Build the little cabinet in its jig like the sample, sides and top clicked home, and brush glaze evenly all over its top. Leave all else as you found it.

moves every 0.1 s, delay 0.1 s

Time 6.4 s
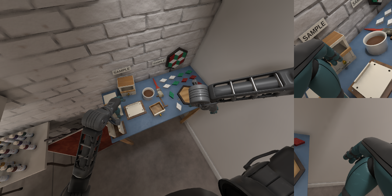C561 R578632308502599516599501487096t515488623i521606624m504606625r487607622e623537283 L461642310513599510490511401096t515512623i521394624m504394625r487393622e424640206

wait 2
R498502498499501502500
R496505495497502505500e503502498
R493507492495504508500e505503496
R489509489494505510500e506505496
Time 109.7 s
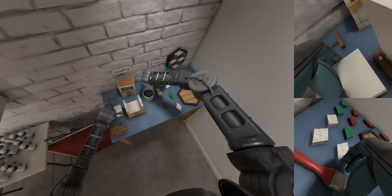C561 R524676369502600495595500531048t515515624i524578625m506578625r490540566e557582310 L437679318501600498537498407093t515508624i521400626m504399625r487401621e416636209

Lt500481503i500512502m500505501r501504501
Lt500482502m500505500r500504501
hold
hold
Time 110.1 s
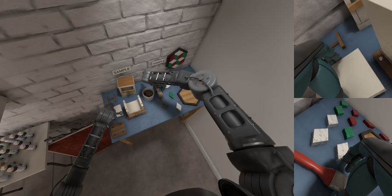C561 R524676369502600495595500531048t515515624i524578625m506578625r490540566e557582310 L437679318501600498537498407091t515506625i521401626m504400626r487400622e416635209

hold
hold
L500497500
L500494500
L499492500
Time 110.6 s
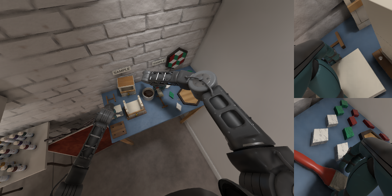C561 R524676369502600495595500531048t515515624i524578625m506578625r490540566e557582310 L438678318501600498537498407090t515506624i521401626m504400625r487401622e416635210

L499493500
L500495501
hold
hold
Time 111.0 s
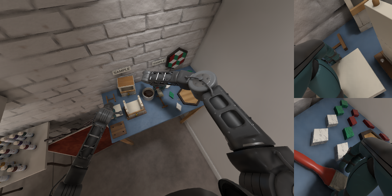C561 R524676369502600495595500531048t515515624i524578625m506578625r490540566e557582310 L437676318501600498537498407090t515506624i521401626m504400625r487401622e416635210

hold
L500494499
L501485499
L501472500e494494506
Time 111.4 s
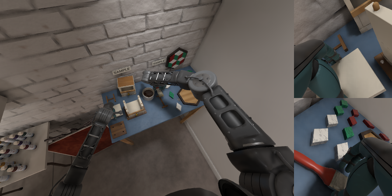C561 R524676369502600495595500531048t515515624i524578625m506578625r490540566e557582310 L438673318501600498537498407090t515506624i521401626m504400625r487401622e415635210

L501462499e492492508
L502455499
L503452499
L506454499
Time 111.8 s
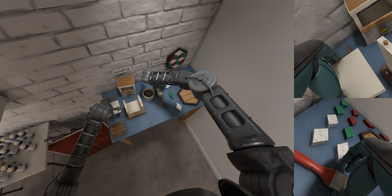C561 R524676369502600495595500531048t515515624i524578625m506578625r490540566e557582310 L438657318501600498537498407090t515506624i521401626m504400625r487401622e413632213

L510459500
L521470502499500500500
L532482504499501500500
L540493505498501500500
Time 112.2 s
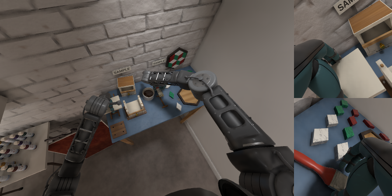C561 R524676369502600495595500531048t515515624i524578625m506578625r490540566e557582310 L445641318501600498537498407090t515506624i521401626m504400625r487401622e414629220

L542500506498501500500e519498520
L539504506e510493518
L533506507500501499500e502488517
L526507506e500488514
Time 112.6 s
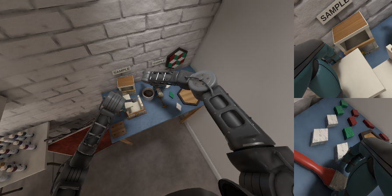C561 R524675369502600495595500531048t515515624i524578625m506578625r490540566e557582310 L464642321501600496536496407090t515506624i521401626m504400625r487401622e421626231

L521507506e505494511
L515505504
L509503502
L504501501500500500500
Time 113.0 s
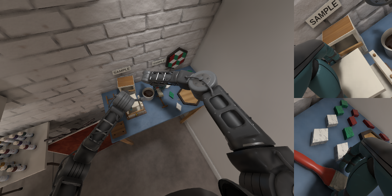C561 R524675369502600495595500531048t515515624i524578625m506578625r490540566e557582310 L471644323501600496536496407090t515506624i521401626m504400625r487401622e424625234

hold
hold
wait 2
L504502502
L509503504500499501500
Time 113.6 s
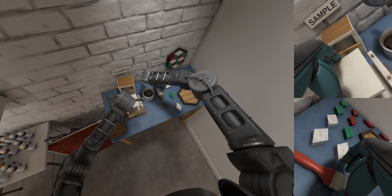C561 R524675369502600495595500531048t515515624i524578625m506578625r490540566e557582310 L472645323501600496536496407090t515506624i521401626m504400625r487401622e424625234

L511504505501499501500
L511503504
L507503503
L505502502
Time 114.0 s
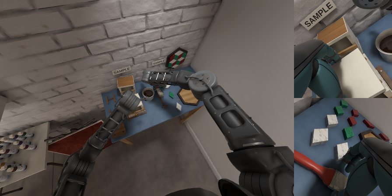C561 R524675369502600495595500531048t515515624i524578625m506578625r490540566e557582310 L476646324500600497537497407090t515506624i521401626m504400625r487401622e427625236

L503502501
L501503500
L499504500
L499504500500499500500
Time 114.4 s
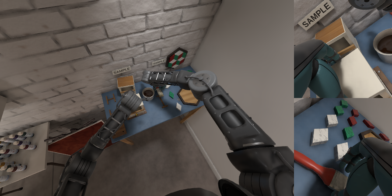C561 R524675369502600495595500531048t515515624i524578625m506578625r490540566e557582310 L477647325500600497536497407090t515506624i521401626m504400625r487401622e428625236

L500504500
L500504500
hold
hold
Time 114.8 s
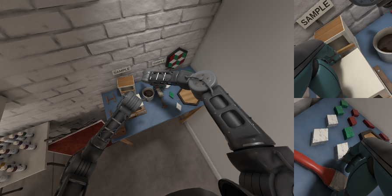C561 R524675369502600495595500531048t515515624i524578625m506578625r490540566e557582310 L477649325500600497537497407090t515506625i521401626m504400625r487401622e429625236

hold
L499501500t501468501i500518502m500508500r501504501
L499504500t502450497i499528501m500513500r501507501
L500507500t502447496i499530501m500514500
L499509500t502446494i499531500m500515500
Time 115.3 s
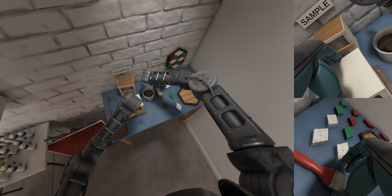C561 R524675369502600495595500531048t515515624i524578625m506578625r490540566e557582310 L477650325500600498537498407088t515505625i521402626m504401625r488401622e429626235

L499511500
L499512499
L499513498499500501500
L499513498
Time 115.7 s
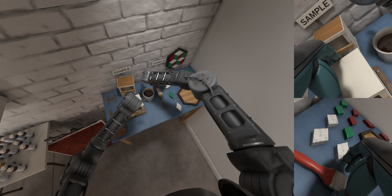C561 R524676369502600495595500531048t515515624i524578625m506578625r490540566e557582310 L477650325500600499537499407088t515506624i520403625m504402625r488402622e429626235

L499514498
L499514497
L499514497
L499515497
hold
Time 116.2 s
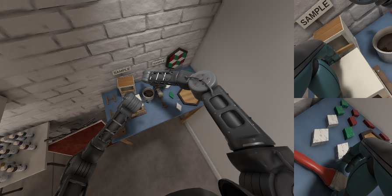C561 R524676369502600495595500531048t515515624i524578625m506578625r490540566e557582310 L477651325500600499537499407087t515505624i520402625m504403625r488401622e428627234

L499513497
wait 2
L500507498499500500500t501473501i500515502m500507500r500503500
L500502499500500500500t500501500i500501500m500500501r500501500
R500503499 L500501500t500502500i500498500m500498500r500498500
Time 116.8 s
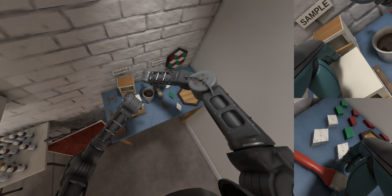C561 R524675369502600495595500531048t515515624i524578625m506578625r490540566e557582310 L477651325500600500537500407088t515505624i520401625m504402626r488401622e428627234

R500506500 Lt500504500i500497501m500496500r500497500
R500508500 Lt500505499i500496500m500492499r500496500
R500507499 Lt500505499i500495499r500494500
R500505499 L501497500i501497499
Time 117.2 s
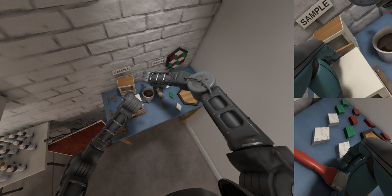C561 R524677369502600495595500531048t515515624i524578625m506578625r490540566e556583310 L477651325500600499537500407096t515511623i520395624m504398626r488398622e428627234

L501493500t500501500m500499500
L500488500i501500500
L500485500i500501500
L500487500t500499500
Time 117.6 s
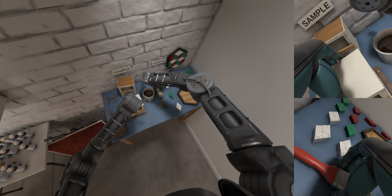C561 R524679369502600495595500531048t515515624i524578625m506578625r490540566e556584310 L477647325500600499537499407096t515513623i521393624m504393625r488393622e429625236

L500491500
L500496500
hold
hold
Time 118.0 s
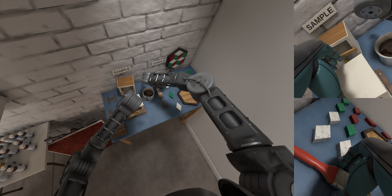C561 R524679369502600495595500531048t515515624i524578625m506578625r490540566e556584310 L477644325500600499537499407096t515512623i521394624m504394625r488393622e429625236

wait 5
Rt500505500i500495500m500496500 L494499497
L486498492
Rt500505500m500496500 L473496486
Rt500504500i500496500m500496500 L463495480e470501479
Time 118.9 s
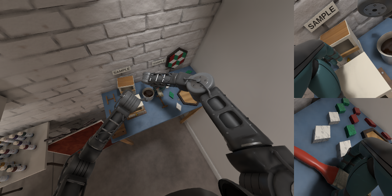C561 R524679369502600495595500531041t515519624i524574625m506575625r490540566e556584310 L474644323500600499537499407096t515512623i521394624m504394625r488393622e426625235

Rt500504500i500496500m500496500 L457495476501500501500
Rt500501500i500499500m500496500 L456498474503500501500
Rm501500500 L456502473505500502500
Rt501514497i499494499m500495498r500500499 L456506472507500503500
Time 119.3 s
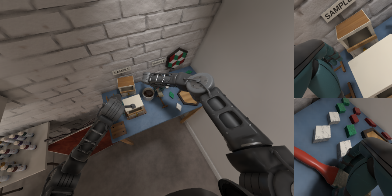C561 R524679369502600495595500531037t515520625i524572625m506571625r490540566e556584309 L454642312499600503537503407096t515512623i521394624m504394625r488393622e409627217

R500497500t502527492i499487497m500489496r500500497 L456508472508500504500e465495449
R500493500t503534488i498483495m499485494 L457509472508500504500e466489446
R501482500t503532489r500500497 L457508473509499503500e469484444
R501473499500499500500t503532489i498482495m499483494r500500497 L456509473509499503500
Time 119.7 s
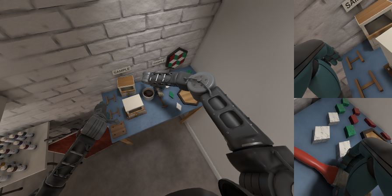C561 R524677369502600495595500531033t515523624i524571625m506571625r490540563e556583310 L437645302494599513536514408096t515512623i521394624m504394625r488393622e397625200

R501468499501495502500e519472506 L456509472509500504500
R499469497503490504500m500484495r500500497 L457509472509500504500
R496476495506483507500 L459509474508500504500
R494485493508478509500r500501497 L463508476508500503500
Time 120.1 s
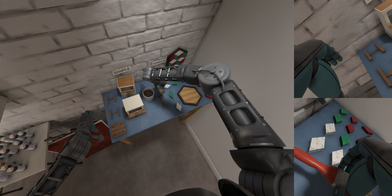C561 R524663368498600499591503542033t515523624i524571625m506571625r490540560e569569312 L415649289488595528536531412096t515512623i521394624m504394625r488393622e384608170

R493489492509475510500e543490497 L473505482506500502500
R492489492509474511500e544494494 L484504489503500502500
R493489493509474511500r500501498 L493502496
R493490493509474511500
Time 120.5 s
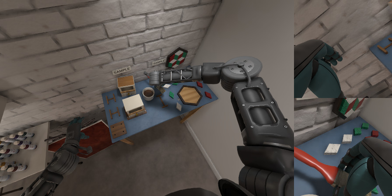C561 R520658365481598508568507573033t515523624i524571625m506571625r490541557e587565310 L405652282485592535534538414096t515512623i521394624m504394625r488393622e381599162

R492491491509474511500e539503488 L499500500
R492491492509475511500e540509486
R491491493508475512500
R489492492507475514500
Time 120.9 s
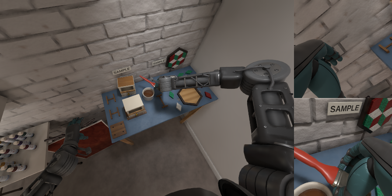C561 R516653362461591510534504594033t515523624i524571625m507571625r490542556e603568304 L404651282485592535534538414096t515512623i521394624m504394625r488393622e381598162

R484493491504476517500
R480495491501477518500
R477495491499478519500
R475495491498478520500
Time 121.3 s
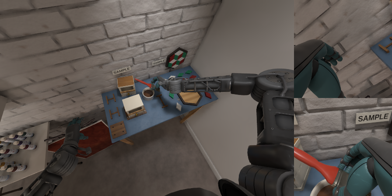C561 R507650357438578496497503600033t515523624i524571625m507571625r490542556e611571300 L404651282485592535534538414096t515512623i521394624m504394625r488393622e381599162

R476496491497479519500
R477496492497481517500
R483497495498486513500
R490498497499492509500
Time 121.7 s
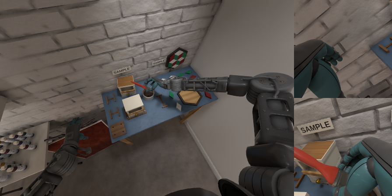C561 R496647352424559472467502594033t515523624i524571625m507571625r490542556e607576302 L404651282485592535534538414096t515512623i521394624m504394625r488393622e381599162

R495500498
R498501500500499501500
hold
hold
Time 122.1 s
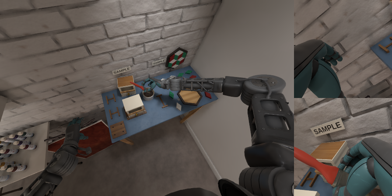C561 R494647351422555468462500593033t515523624i524571625m507571625r490542556e606578302 L404651282485592535534538414096t515512623i521394624m504394625r488393622e381599162

hold
hold
Rt504533488m499484494r500501500
hold
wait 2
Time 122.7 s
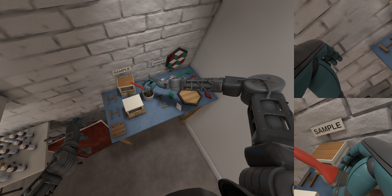C561 R494647352422555468462500593033t515523624i524571625m506571625r490543556e606578302 L404651282485592535534538414096t515512623i521394624m504394625r488393622e381599162

hold
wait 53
R500506501500501502500
R499513502500501503500
R501521502500501503500
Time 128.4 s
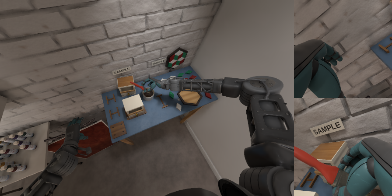C561 R494649352421553469463499593033t515523624i524571625m506571625r490543556e606582301 L404652282485592535534538414096t515512623i521394624m504394625r488393622e381599162

R501524503501502502500
R503525502
R504522501e497520495
R504516501500500501500
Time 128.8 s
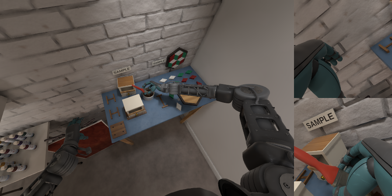C561 R495659353420552471464498593033t515523624i524571625m506571625r490543556e605591299 L404651282485592535534538414096t515512623i521394624m504394625r488393622e381598162

R503511501
R501505501
hold
R498493500
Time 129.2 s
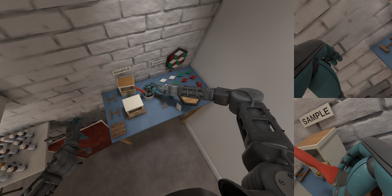C561 R496662353419551471464497593033t515523624i524571625m506571625r490543556e604594298 L404652282485592535534538414096t515512623i521394624m504394625r488393622e381599162

R497488499
R498489499
R499494499
R500497500
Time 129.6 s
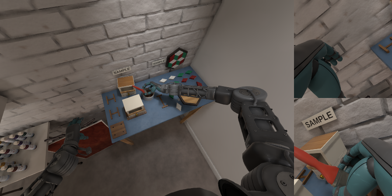C561 R495659353419551471465497593033t515523624i524571625m506571625r490543556e605592299 L404652282485592535534538414096t515512623i521394624m504394625r488393622e381599162

R500498500t505532489
R500497500
R499497500
R499497500
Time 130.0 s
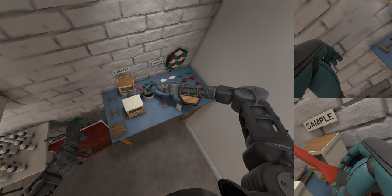C561 R495657353419551471465498593033t517523624i524571625m506570625r490543556e606591299 L404652282485592535534538414096t515512623i521394624m504394625r488393622e381599162

R499497500
R500497500
R500497500
R500497500t502533488
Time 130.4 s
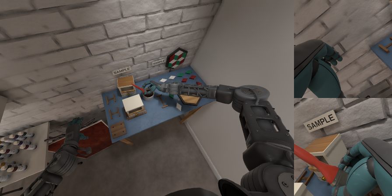C561 R494656353419551471465498593033t517523624i524571625m506570625r490543556e606590299 L404652282485592535534538414096t515512623i521394624m504394625r488393622e381599162

R499497500
R499497500
R499497500
hold
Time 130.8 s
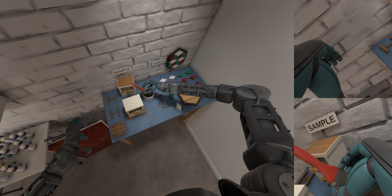C561 R494655353419551471465497593033t516523624i524571625m506570625r490543556e606589299 L404652282485592535534538414096t515512623i521394624m504394625r488393622e381599162

R499498499
R499497499
R499495500
R499491500
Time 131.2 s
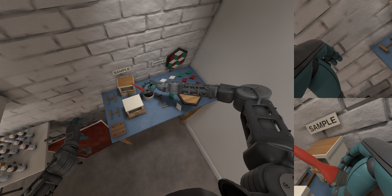C561 R494654353419551471464497593033t516523624i524571625m506570625r490543556e606589299 L404652282485592535534538414096t515512623i521394624m504394625r488393622e381599162

R497484498500500499500
R494472495501500498500
R490460491502500496500
R487454488502500495500
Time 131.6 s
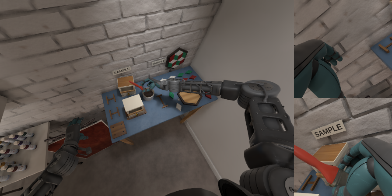C561 R492645351420553471465497593033t516523624i524571625m506570625r490543556e607583300 L404652282485592535534538414096t515512623i521394624m504394625r488393622e381599162

R485455485502500494500t502533488
R480467480503500493500
R474481475504499492500
R468496470504499490500
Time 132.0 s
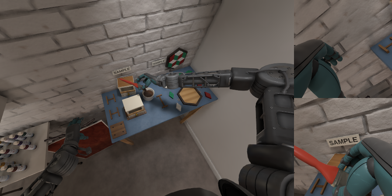C561 R483628342427563474464497593033t516523624i524571625m506570625r490543556e604564303 L404652282485592535534538414096t515512623i521394624m504394625r488393622e381599162

R465506469504500489500
R471508474503500491500e471495511
R480506481503500494500e476495508
R490503491e487497504 L501500500
